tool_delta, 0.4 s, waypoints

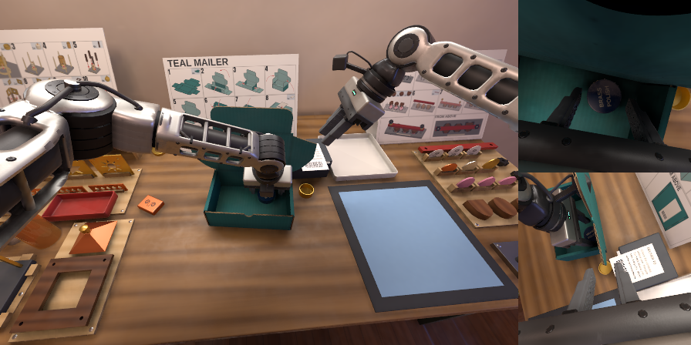R 159 311 399, -48 88 1, 6 2 100, 29. L 21 475 361, 1 95 31, 100 0 -6, 65. Base. Head 3 48. Camera 1337, 0 74 67, 100 0 0

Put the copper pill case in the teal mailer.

R500500500 L520481429499500502500 B500500500 E501500
